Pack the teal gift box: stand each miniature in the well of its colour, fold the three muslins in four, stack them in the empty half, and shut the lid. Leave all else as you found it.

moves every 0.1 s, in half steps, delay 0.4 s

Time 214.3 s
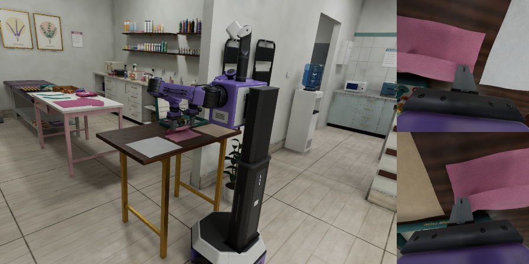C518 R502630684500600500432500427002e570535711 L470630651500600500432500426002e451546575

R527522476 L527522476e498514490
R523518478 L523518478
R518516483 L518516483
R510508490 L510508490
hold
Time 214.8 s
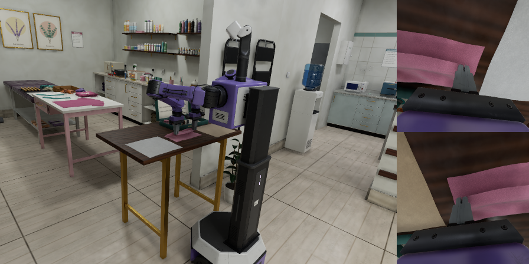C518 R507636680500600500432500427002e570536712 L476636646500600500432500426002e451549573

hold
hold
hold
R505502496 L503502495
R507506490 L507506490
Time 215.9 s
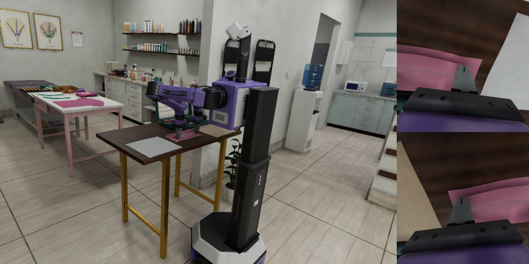C518 R511640675500600500432500426002e570537712 L480640642500600500432500426002e451550571

R505510496
hold
hold
R500500500
hold
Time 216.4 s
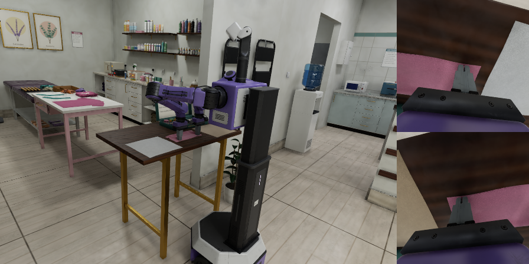C518 R513642672500600500432500427002e569538711 L482643639500600500432500426002e450551570

hold
R504500505500500500511 L497500496500500500511
R508500506500500500516 L494500494500500500516
R507500508 L493500492
R506500506500500500505 L495500493500500500505
R506500506 L494500494
R506500506500500500506 L494500494500500500506
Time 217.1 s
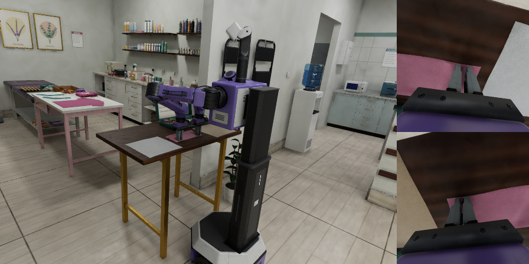C518 R514643672500600500432500427019e569538711 L482643638500600500432500426018e450551570

R506500506 L494500494
R504500505500500500505 L496500495500500500505
R504500505 L496500495
R504500505 L496500495
hold
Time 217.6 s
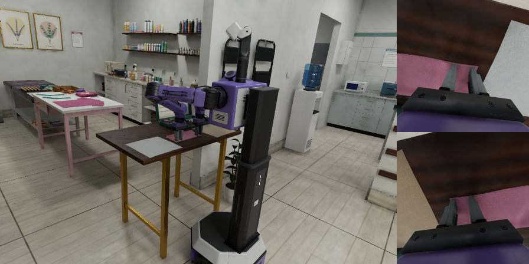C518 R515643674500600500432500427029e570538712 L481643637500600500432500426029e450551568

R501498503
R499486502 L497488501
R498470504500500500503 L496472503500500500503
R495448504e519476503 L495448504
R494432506 L495430504
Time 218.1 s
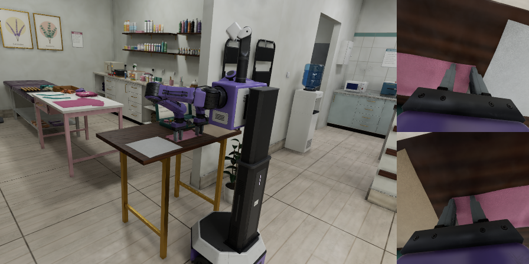C518 R516643674500600500432500427034e571537712 L480643636500600500432500426034e450551567

R494420506 L494418506e502464483
R494418506500500500503 L494416506498500499503e502466483
R495428504 L494428506
R494444503 L495444504
R496466503 L498466504
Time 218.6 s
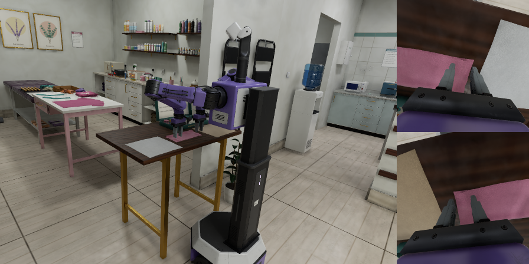C518 R515634675500600500432500427037e574534713 L479634637500600501432500427037e450547565

hold
hold
hold
hold
R489504494 L491496491
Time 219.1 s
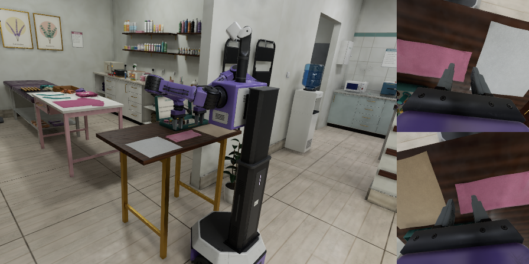C518 R514622676500600500432500427040e578526712 L478622638500600500432500427040e451541563

R482508491 L482492479
R481508490 L464486461
R484508491500500500504e484512496 L446480444e504506420
R469514481e467518489 L429472426e512510397
R447526472500500500504e444528477 L418466415e518516382
R422536458e421536462 L411464407e525518377
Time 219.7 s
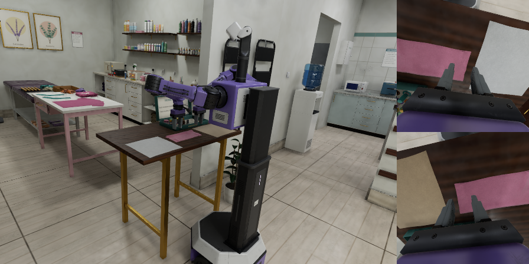C518 R513622676500600500432500427040e577526712 L477621637500600500432500426040e451540561

R410544452500500500503e412544453 L409462403e532524381
R410546452e416548450 L407462403
R421546457e428548452 L409462403
R444546470e447542463 L416466412
R465548481e462538473 L426470422
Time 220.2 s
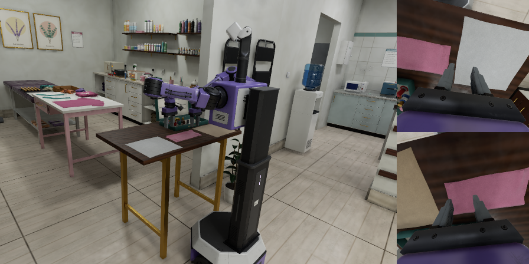C518 R505626672500600500432500427047e568530708 L463616622500600500432501426040e453542541

R484548491e478534486 L444476440
R495546497 L459482458
R498534499 L477490476
R500524500
R500516500
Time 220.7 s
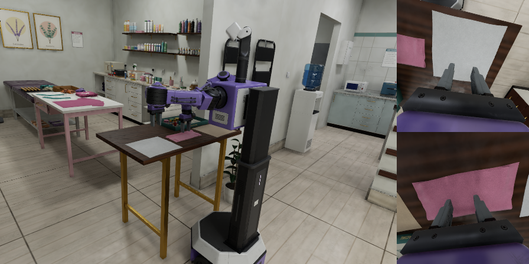C518 R490636664501600500432501427050e554540699 L445608604501600501432501427040e462548521

R502512501
hold
hold
R500504500500500500494
hold
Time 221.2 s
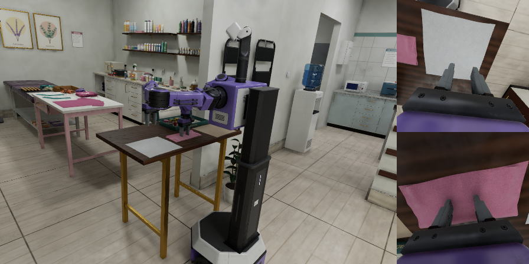C518 R489643663500600500432500427050e552544698 L440606598500600500432500427040e464550517

hold
hold
R502504501500500500493
hold
R501504503500500500494
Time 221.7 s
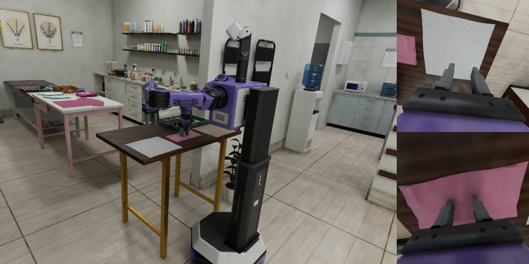C518 R489643663500600500432500427044e552544698 L440606598500600500432500427040e464550518

hold
R500504500500500500494
hold
R500504500500500500493
hold
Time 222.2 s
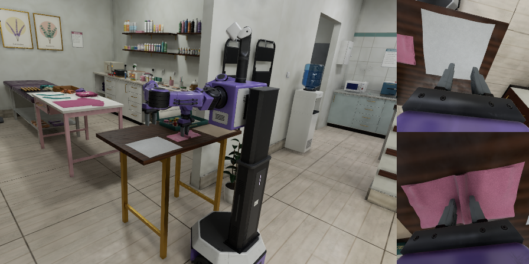C518 R489643663500600500432500426032e552544698 L440606598500600500432500427040e464550518

R502504501500500500494
hold
R502504501500500500493
R502504501498500499493
R500504500498500499495
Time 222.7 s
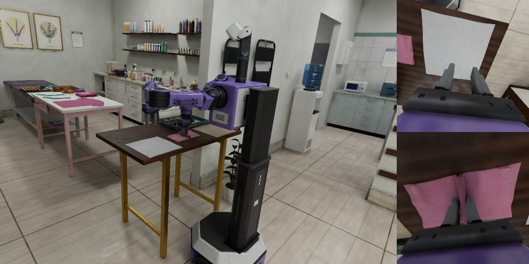C518 R489643663500600500432500426019e552544698 L440606598500600500432500427040e464550518

R500504500500500500495
R500504500500500500495
hold
hold
hold
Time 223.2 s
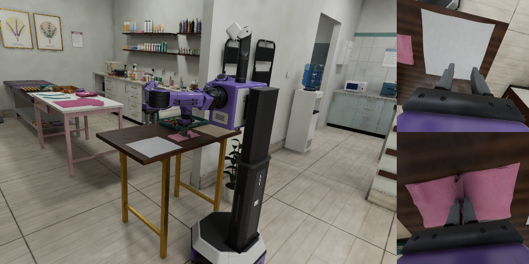C518 R489643663500600500432500426010e552544698 L440606598500600500432500427040e464550518

R500498500 Le500490500
R500490500
R500478500
R502466501
R502458501
R502454501
R500454500
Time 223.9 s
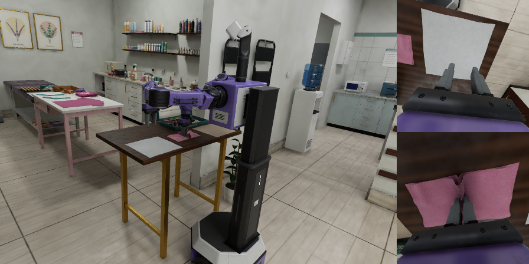C518 R489642663500600500432500426010e552543698 L440606598500600500432500427040e464549518

R500454500e511478506
R500456500
R500458500
R499464502
R500472500
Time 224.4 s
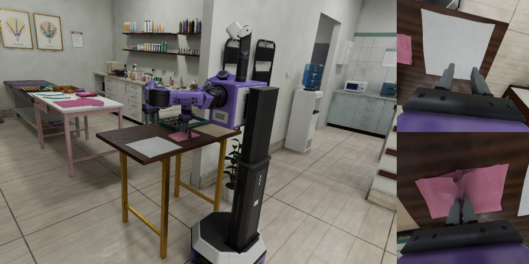C518 R489634663500600500432500426010e553538698 L440606598500600500432500427040e464549518

R500482500
hold
hold
hold
hold
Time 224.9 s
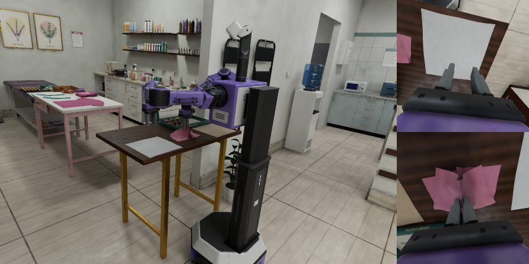C518 R489626663500600500432500426010e555533699 L440606598500600500432500427040e464548518

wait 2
R501508498
R501516498
R500526500
R500532500
R500536500e491526500
R500538500
R500540500
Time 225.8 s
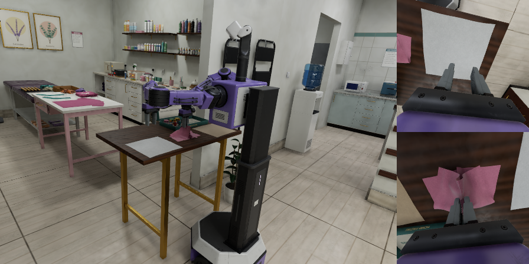C518 R489627663500600500432500426010e555533699 L440606598500600500432500427040e464548518

R500538500
R500534500
R500526500
R500518500
hold
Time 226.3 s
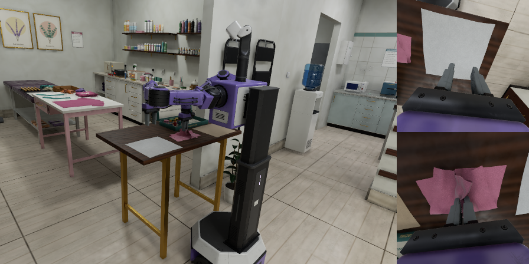C518 R489634663500600500432500426010e553538698 L440606598500600500432500427040e464548518

hold
hold
hold
R495492504
R491482509
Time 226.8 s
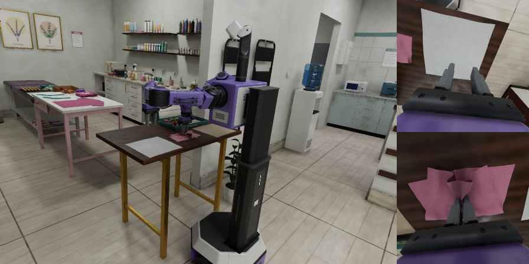C518 R489639663500600500432500426010e552540698 L440606598500600500432500427040e464548518

R483468516
R476458519e504492502
R468456526e502494501
R464460529e498500499
R461476534e492506494
R460494533e489520492
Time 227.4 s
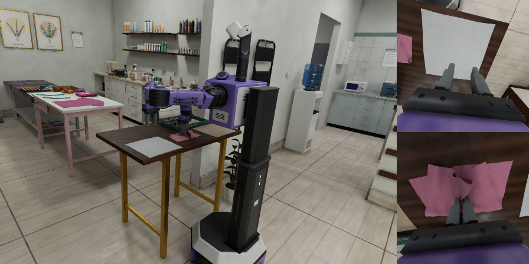C518 R487636665500600500432500426010e552540698 L440606598500600500432500427040e464548518

R459508535
R459514535
R465514531
R472512523502500501525 L502500501
R484508514 L506502506
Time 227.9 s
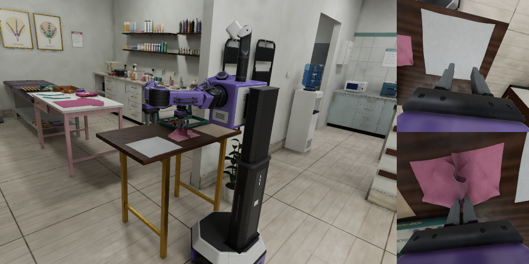C518 R480631671500600500432500426010e552540697 L440606598500600500432500427040e464548518

L513504514
R499502502500500500500 L524510527
R501498503 L536516539
R502490501 L547522552
R504476502 L557528562500500500497
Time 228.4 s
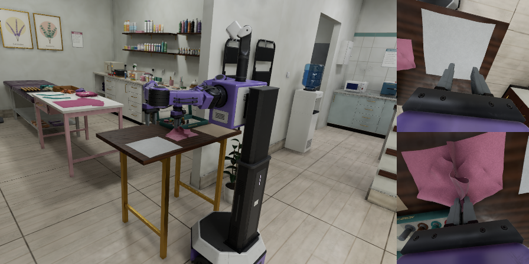C518 R474633676500600500432500426010e549545695 L440606598500600500432500427040e464548518

R506458501 L562530570
R513442500e519462515 L567532574
R532438499e531456526 L569532578e466484580
R556446498e545448535 L569532578
R583470497e556450544 L571534579
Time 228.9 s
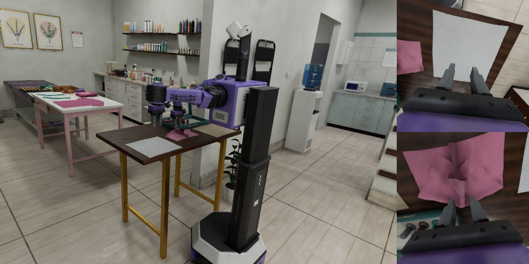C518 R474631676500600500432500426035e549544695 L449610608500600499432500426037e460545524

R602492496e567458549 L569532578502500501497
R614508495e571464549 L570532576
R616514494e570474547 L567530574
R608516494 L560528566
R593514495 L549524556
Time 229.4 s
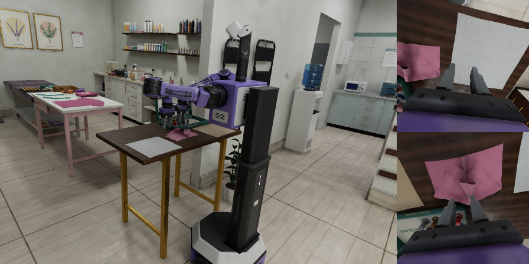C518 R483621676500600500432500426035e556535700 L462617624500600499432500427037e453542541

R570512497 L536518542
R549508497 L525512529
R529504497 L514506516
R514502499
hold
